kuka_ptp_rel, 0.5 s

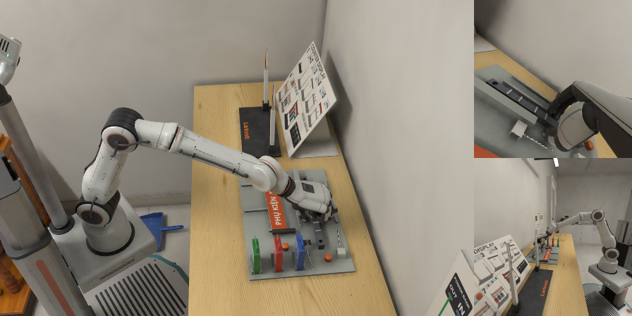R joints 43 20 95 13 26 -32, 608 -446 33, 11 -7 -99, 83 -54 13, 28, tips 22 42 176, 34 91 178, 9 91 178, -14 57 94, -30 56 84. Torso joints 350. Base. Camera -112 -1056 1168, 42 60 -68, 80 -60 -3

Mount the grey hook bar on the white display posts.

PTP_REL {A1 -0.09, A2 0.05, A3 0.06, A4 -0.02, A5 -0.15, A6 0.14}
GRIP(10.9)
SET_thumb({thumb_x 0.1, thumb_y 8.4, thumb_z -0.1})
SET_index({index_x 0.0, index_y -9.6, index_z -0.1})
SET_middle({middle_x 0.0, middle_y -10.5, middle_z -0.6})
